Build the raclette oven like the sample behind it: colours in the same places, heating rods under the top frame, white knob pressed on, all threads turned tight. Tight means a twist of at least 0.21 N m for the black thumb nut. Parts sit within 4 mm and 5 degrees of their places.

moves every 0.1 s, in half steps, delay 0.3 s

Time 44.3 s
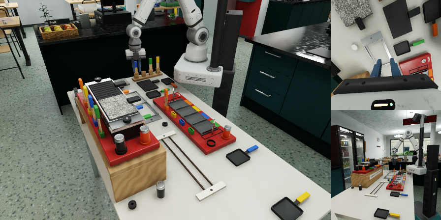C534 R457637563500600500598500519024e509506589

R462514614502516502500
R467514610502516502500
R476510581
R486506547502506500500
R495502518
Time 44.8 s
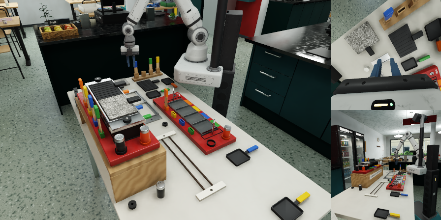C534 R445641592500600500600500505024e501509601

hold
hold
hold
B499500504
B494500516
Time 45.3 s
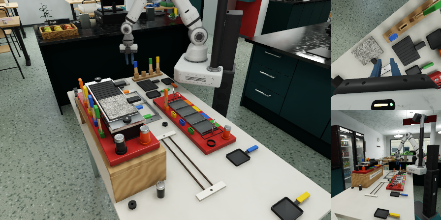C534 R443642601500600500600500501024e500510604

B488500534
R504498498 B482500554
R504498496 B478500571
B475500588
B474500599
